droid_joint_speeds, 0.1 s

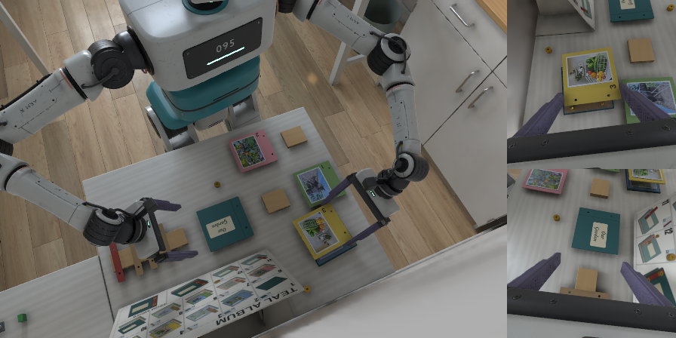R joints 29 84 -44 115 -72 60 -62, 373 -277 68, 9 54 -84, 99 -16 0, 128. L joints 77 30 -86 62 -69 69 -70, 572 100 57, -5 -53 -85, -100 8 1, 119. Torso joints 338. Base. Camera 681 -284 1024, -34 25 -90, 54 84 3

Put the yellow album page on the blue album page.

[-0.23, 0.33, -0.11, -0.30, 0.46, -0.16, -0.70, 0.00, 0.00, 0.00, 0.00, 0.00, 0.00, 0.00, 0.00, 0.14, 0.000, 0.000, 0.000, 0.00]
